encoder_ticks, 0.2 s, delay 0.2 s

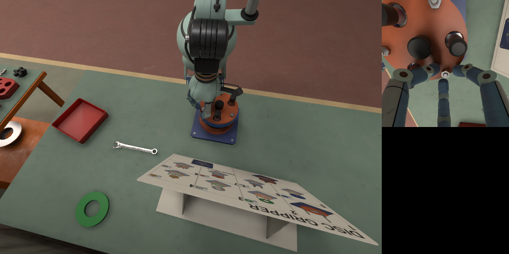R joints 6 20 97 2 53 43, 481 -47 123, 0 0 -100, 65 -76 0, 22, tips 0 -18 147, 14 13 146, -18 7 147. Torso joints 224. Base. Camera 817 -82 614, -48 -1 -88, 1 100 -2
2112,2277,3154,2066,2648,2538,22,0,-18,147,14,13,146,-18,7,147,224,0,0,2048

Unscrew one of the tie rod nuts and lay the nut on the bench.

2111,2276,3154,2062,2650,2012,19,0,-18,147,14,10,146,-16,8,147,224,0,0,2048
